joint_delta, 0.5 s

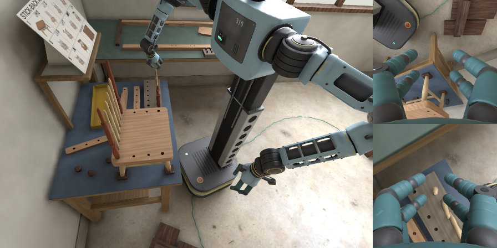R joints 54 78 -114 81 -110 54 66, 212 -588 816, -34 -33 -88, -70 71 0, 26, tips 19 -21 131, 19 21 131, -19 21 131, -19 -21 131. L joints 86 110 -146 124 -127 32 73, 197 380 864, 15 -15 -98, 71 71 0, 50, tips 19 33 131, 19 -33 131, -19 -33 131, -19 33 131. Torso joints 844. Base. Camera 580 531 1595, -33 -54 -77, -90 43 9

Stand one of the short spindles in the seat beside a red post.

R474465495453517470497501t500499500i500500500m500501500r500500500 L500500500500500500500499t500500500i500500500m500500500r500500500 B500500500
